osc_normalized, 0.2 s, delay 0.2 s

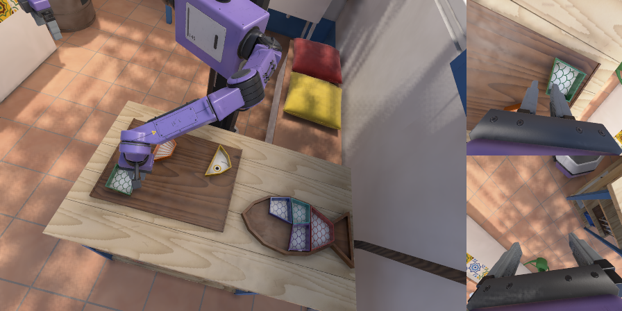R 506 -431 222, 0 0 -100, 0 100 0, 94. L 644 193 87, 7 -10 -99, 63 -77 12, 26. Base. Camera 808 563 879, -49 -20 -85, -62 76 19

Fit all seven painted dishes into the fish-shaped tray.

[0.000, 0.000, 0.000, 0.000, 0.000, 0.000, -1.00, 0.000, 0.000, 0.000, 0.000, 0.000, 0.000, 0.44, 0.000, 0.000, 0.000]
